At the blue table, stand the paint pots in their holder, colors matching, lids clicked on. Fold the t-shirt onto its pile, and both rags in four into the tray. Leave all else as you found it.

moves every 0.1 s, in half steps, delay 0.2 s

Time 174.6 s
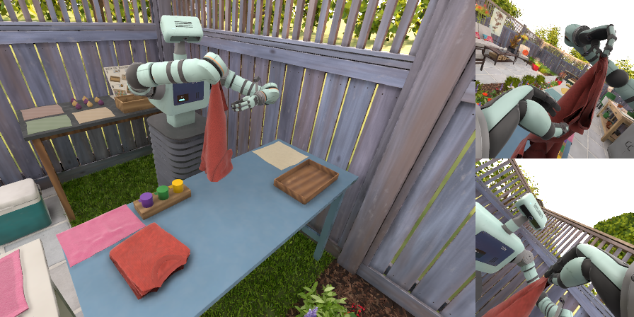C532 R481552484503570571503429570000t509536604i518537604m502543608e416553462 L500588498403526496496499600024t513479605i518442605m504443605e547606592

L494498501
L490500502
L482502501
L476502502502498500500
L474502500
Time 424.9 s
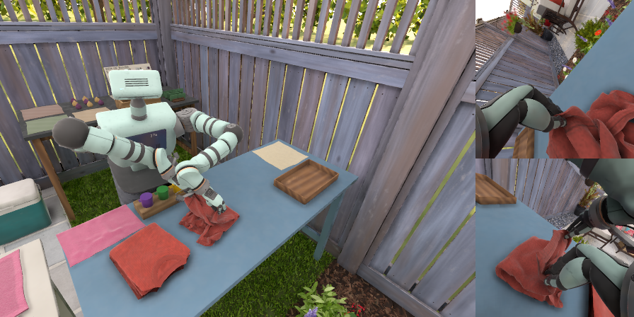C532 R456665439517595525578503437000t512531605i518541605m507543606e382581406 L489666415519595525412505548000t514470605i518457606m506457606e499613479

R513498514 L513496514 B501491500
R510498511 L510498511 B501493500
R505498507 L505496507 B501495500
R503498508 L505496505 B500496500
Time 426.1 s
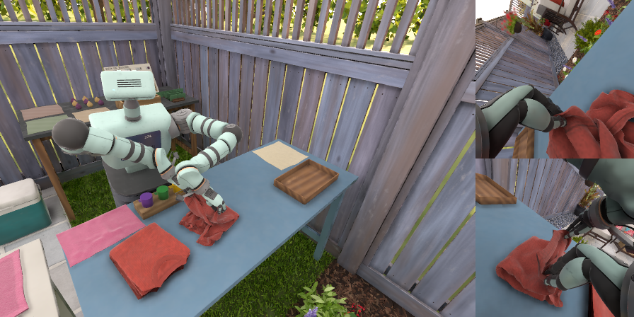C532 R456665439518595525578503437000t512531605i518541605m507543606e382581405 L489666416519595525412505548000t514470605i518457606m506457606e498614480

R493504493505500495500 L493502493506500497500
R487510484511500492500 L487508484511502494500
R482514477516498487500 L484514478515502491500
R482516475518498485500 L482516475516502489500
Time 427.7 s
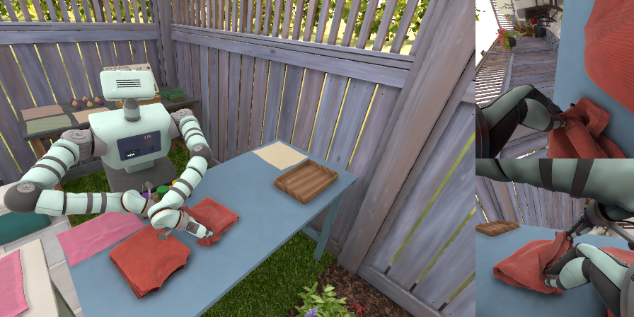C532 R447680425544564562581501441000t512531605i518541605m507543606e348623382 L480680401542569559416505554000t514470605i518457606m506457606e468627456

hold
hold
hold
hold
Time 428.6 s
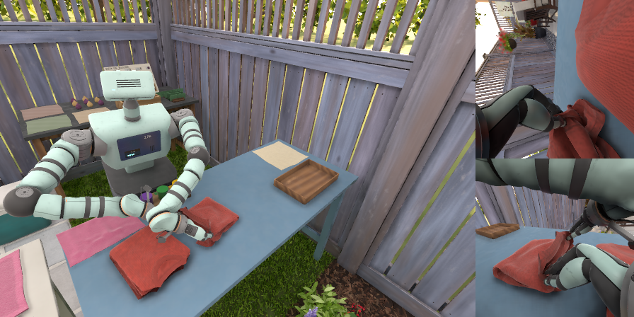C532 R447681425545562564581501442000t512531605i518541605m507543606e346627382 L480681401544567560417505555000t514470605i518457606m506457606e465629455

hold
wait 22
Rt504529486i497482491m497490494 Lt503470486i497521490
Rt503519492i499491496m497495496 Lt501480491i499512494m498504496
Rt502501498i500507500m498507499 Lt500498497i500496499m498492499
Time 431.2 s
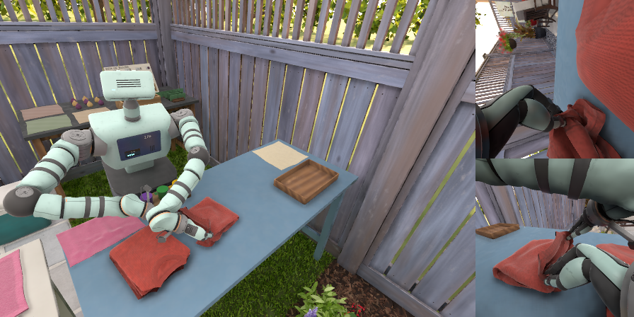C532 R447681425545562564581501442000t512531605i518541605m507543606e346627382 L480681401544567560417505555000t514470605i518457606m506457606e465629455

Rt502489499i500515501m499515499 Lt499509499i499485500m498485500
Rt502487500i499517501m499515500 Lt498511499m498485500
Rt501486500i499516499m499511500 Lt499512500i498485499
Rt500494500i499507499 Lt499506500i499494500m499496500
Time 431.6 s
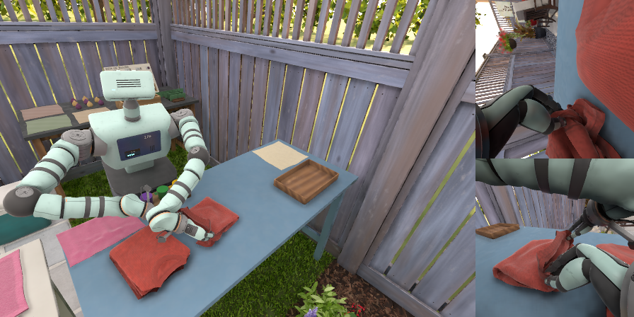C532 R447681425545562564581501442004t512531604i518547606m504549605e346627382 L480681401544567560417505555006t514470604i520453605m505451605e465629455

Ri500502499m500501500 Lt500502500
Rt500501500i500499500
Lt500499500i500501500
hold
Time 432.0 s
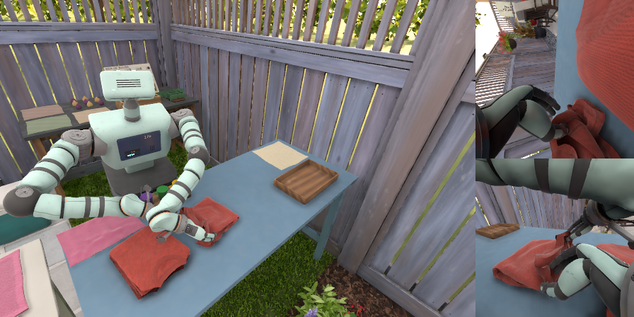C532 R447681425545562564581501442028t513519604i518560605m503559605e346627382 L480681401544567560417505555028t512481604i518440605m503441605e465629455

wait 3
R498492498498500500500 L496492501500500502500
R493488493496500501500 L493486495498500502500
R485480484494500503500 L487478486495500505500
R482472479491500506500e494444499 L483472481491500508500
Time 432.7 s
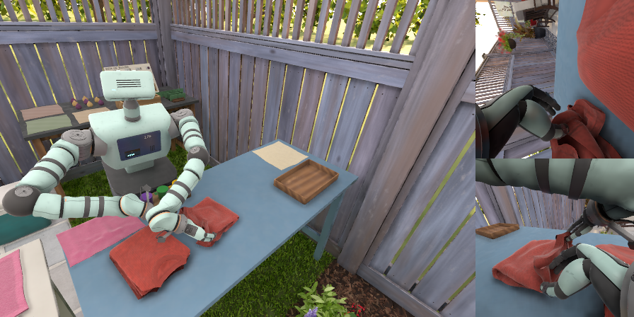C532 R446681424545562564581501441026t513520604i518559605m503559605e345627382 L479680400543567560416504555027t513480604i518441605m503441605e465629455

R483468483487500508500e502430502 L485468482487500508500
R486468488484500511500e511424506 L492466487484500511500
R491468495480498514500 L499468492482502515500
R496468499478498514500 L502468498480502515500
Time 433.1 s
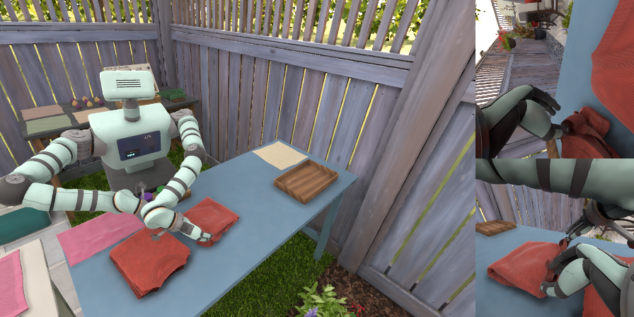C532 R443675420543569559581500441026t513520604i518559605m503559605e344616382 L476675395539574555416504554027t513480604i518441605m503441605e462626454

R496468503476498516500 L502468500478502516500
R494468503476498516500 L504466499480502515500
R495468505476498514500 L504468499480502515500
R496470503478498514500 L502472498482502515500
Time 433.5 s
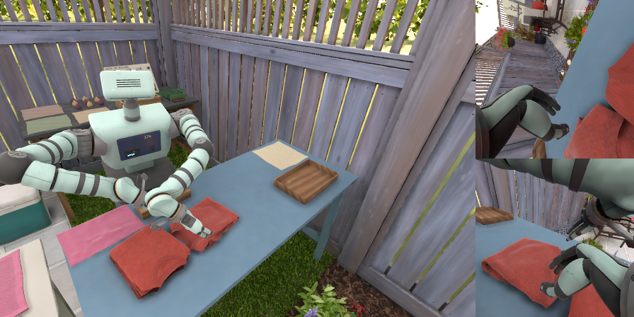C532 R441669418534582547582499442026t513520604i518559605m503559605e348599385 L476669393530585542417502556027t513480604i518441605m503441605e470620457

R496478503484498511500 L502478500486500513500
R496486503491500508500 L502486502491500508500
R498492502 L500492502
R500496502498500500500
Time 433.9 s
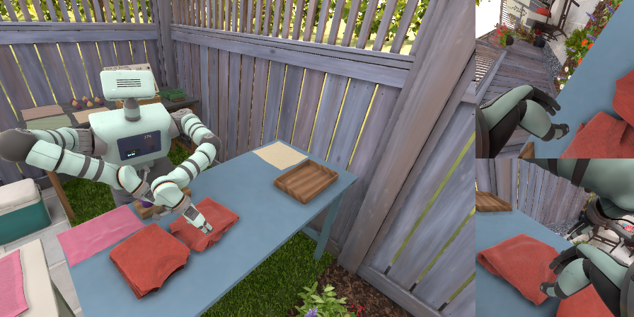C532 R440665418526590535583498444026t513520604i518559605m503559605e353584391 L477665392522592532417500556027t513480604i518441605m503441605e477617460

L498496502
hold
Rt500496500i500503500m500504500 Lt500503500i500497500m500497500
R503500508496500501500t500493500i500506500m500507500 L504500510496502503500t500507500i500494500m500494500
R508504513490498504500m500506500 L507506515495506507500i500494500m500494500
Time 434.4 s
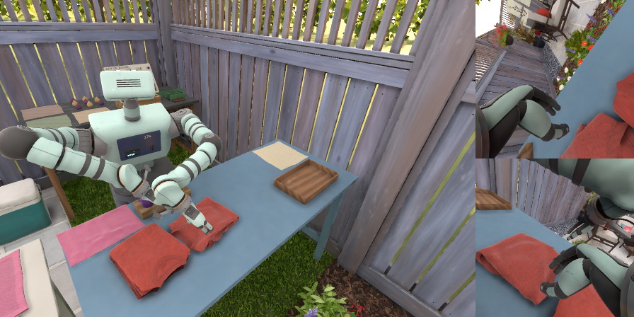C532 R440664418525591534582498443026t513520604i518559605m503559605e354583392 L476664392521593531417500556027t513480604i518441605m503441605e477617461

R515512520483498507500i500504500 L514512524492512515500
R521518527477498508500e567490523 L519518531489518520500
R524520533473498509500 L524522536488520522500
R524522533471498509500 L525522538488520524500
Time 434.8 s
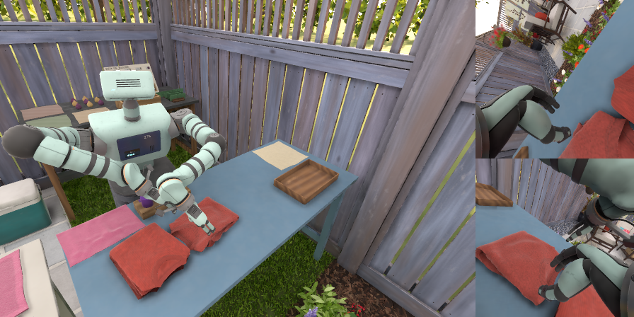C532 R441666420522593528583497444039t513514604i518565605m503565605e359582394 L478666394517595527420498560039t512486604i518435605m503435605e484618465

R524522533471496509500 L522522537488520524500
R523524531473496509500 L520524533488520522500
R518528525475498508500 L517526530489518520500
R515532520479498508500 L514530524491516518500
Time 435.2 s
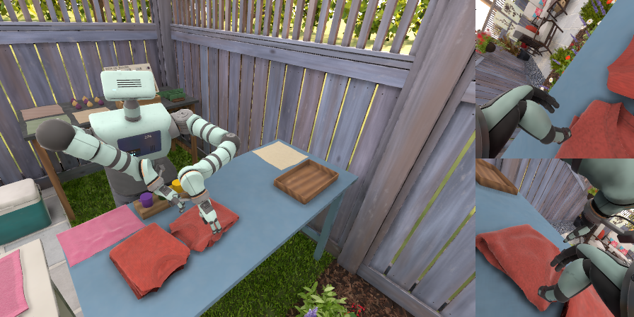C532 R447672426515598508585491448040t513513604i518565605m503565605e376580402 L483672401504599516432491573040t512487604i518435605m503435605e498624479

R508540513489498504500e546530519 L509540515
R503546506e533540505 L503548508499502504500
R498548502e523548490 L498548502
R496544501e510556478 L496544501500500500500
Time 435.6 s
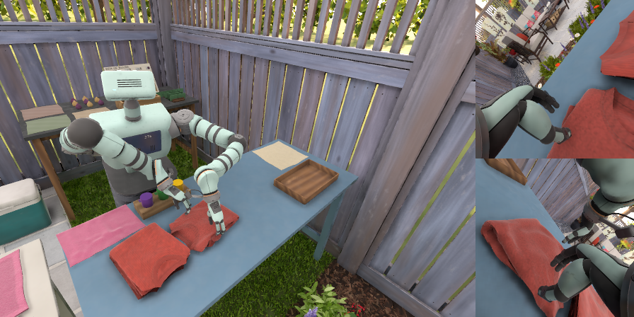C532 R450680429510599494586488450040t513513604i518565605m503565605e390583409 L486680406493599510442488580040t512487604i518435605m503435605e504632490

R496532501e502552475 L498532500
R498518500e499536480 L498518500e493520497
R498506500 L496506503
L496504503t500498501
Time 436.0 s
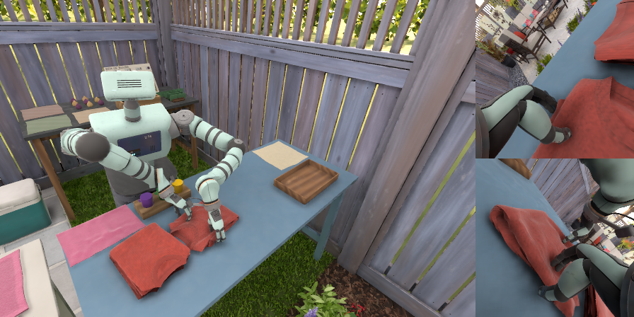C532 R451690430510599494586488451040t513513604i518566605m503565605e393594406 L486690406493599510442488580040t512488604i518435605m503435605e504637491

Lt501498501
hold
hold
hold
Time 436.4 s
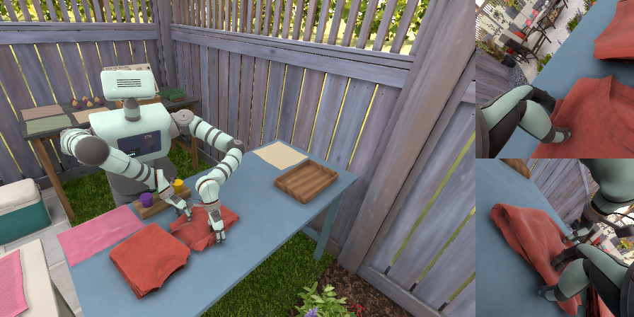C532 R451690430511599494586488451040t513513604i518566605m503566605e393596405 L486690406493599510442488580040t512488605i518435605m503435605e503638491

hold
Ri500499501
Rm501500501 Lt501498500
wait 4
Lt502498500
Ri500500499
Rm499500499
hold
hold
Lt502497499
Rt500501500i500499500 Lt501497499i500501500m500501500
Rt500505500i500495500m500496500 Lt500494500i500505500m500505500
R498500500500500500500 Lt500495500
L498502500502500500500i500505500m500505500
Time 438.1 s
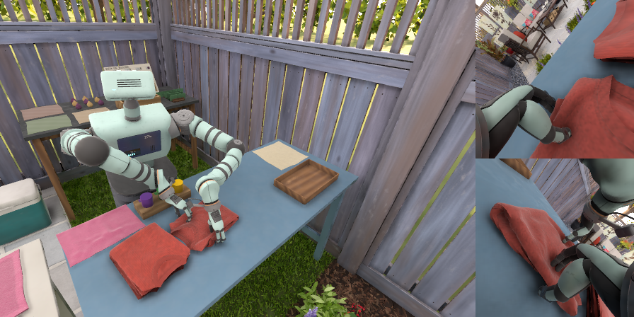C532 R451690430511599494586487451039t513513604i518565605m503565605e392596405 L486690406492599510442488580039t513487604i518435605m503435605e503638491

R498502500500500498500t500504500i500496500m500496500 L498502502502500502500t501500500i500505500m500505500
R498500500497500496500i500496500m500496500 L498502502502500502500i500505500m500505500
R498500500t500503500 L498502502504500501500i500506500m500505500
R498500500500500498500t500503500i500496500m500496500 L496500503505500503500i500506500m500505500
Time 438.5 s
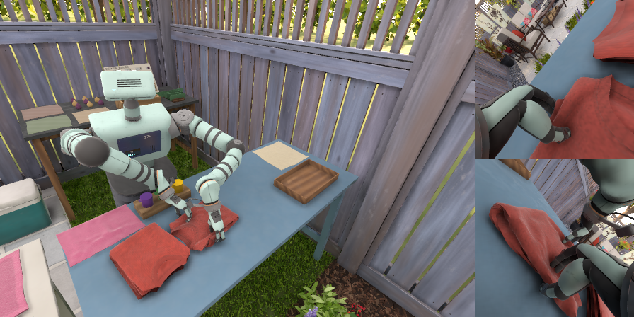C532 R451690429513599493586486451031t513518604i518562605m503561605e393596405 L486690407491599511442486580033t512487604i518441605m503441605e503638490

R498500500500500498500t500503500i500495500m500496500e494516489 L496500503505500503500i500506500m500505500
R500500500498500498500t500504500m500496500e491520483 L496500503i500506500m500505500
R500500498498500498500i500495500m500495500e494522487 L495500505502500502500i500506500m500505500
R500500498500500498500t499504500i500495500m500495500e494518489 Li500506500m500505500
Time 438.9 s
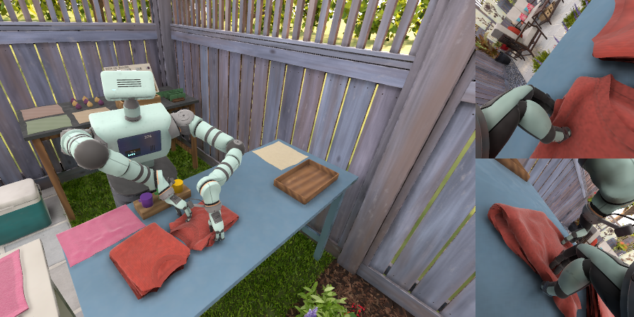C532 R451690429514599492586483451024t513521604i518559605m503558605e392598404 L486690407489598515443482580026t513486604i518448606m503447605e503638490

R502500498i500495500m500495500 L495498505i500507500m500505500
R502500498500500498500t500503500i500494500m500495500 L495498507502498500500i500507499m500505500
R502500498t500504500i500494500m500495500 L495500507i500508498m500506500
R502500498t500504500i500494500m500495500 L495500505m500506500
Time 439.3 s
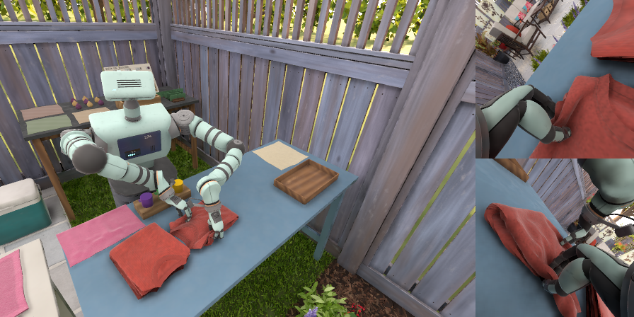C532 R452690429516598491585482451016t513525604i518555606m503553605e391600402 L485690408488598516443480580020t513486604i518454606m503453606e503638490

R502502500500502500500t500504500i500493500m500494500 L495498505502500502500m500506499
R502502500500500498500t500505500i499493499m500494500 L495498505t500494500i499501500m500501499
R500502498500500498500t500505500i499492499m500494499 L495500505t501482497i499507497m501504497
R500502498t500506500i500492499m500493500 L495500505t502471493i498515493m501507496
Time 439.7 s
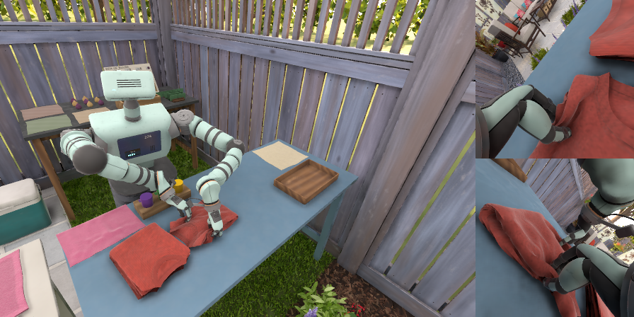C532 R453690428517598490585480451008t513528605i518550606m503548606e391601402 L484690409487598518443478579014t513487604i518461605m503460605e503637490

Rt500508499i500492499m500493499 Lt503467489i497518490m501511495
Rt500503499i500498499m500495499 Lt503468489i497517490m501510495
Rt501515496i499490497m501494497 Lt503468488m501510495
Rt502526490i498484493m501491495 L498500500500500500500
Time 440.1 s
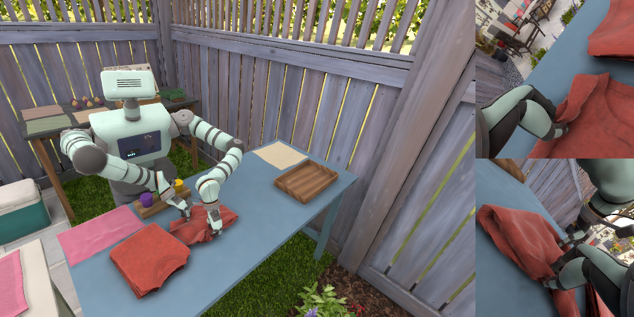C532 R454690428518598490585479451004t513528606i518545606m503544607e391601402 L484690409487598518443478579005t513481604i517463603m504462604e503637490

Rt504535483i497477489m501488493 Lt503467488
Rt504536482i497478489 L498500500500500500500
R498502500500500500500m501487493 Lt503467487
hold
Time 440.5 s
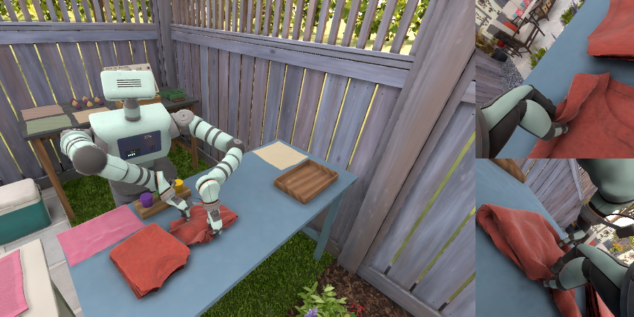C532 R454690428518598490585479451002t513528606i518542605m505543606e391602402 L484690409487597518443478579005t513480604i518462604m503462605e503637490

Rm498488493
hold
hold
hold
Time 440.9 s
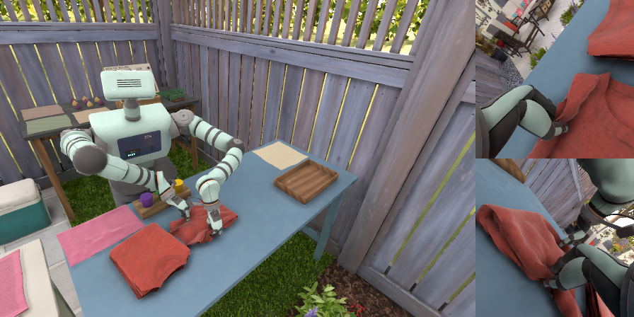C532 R454690428518598489585479451001t512529606i518542605m502543606e391602402 L484690409487597518443478579005t513479604i518462604m503462605e503637490

R498496500500500502500 L500494502
R500490500501500504500 L500488502498500498500
R500480502503500504500 L501480504495500497500
R503470506503500506500 L501470506493500495500
R503466508503500508500 L501462508493500493500
R503462506505500507500e494462511 L499460508493500493500
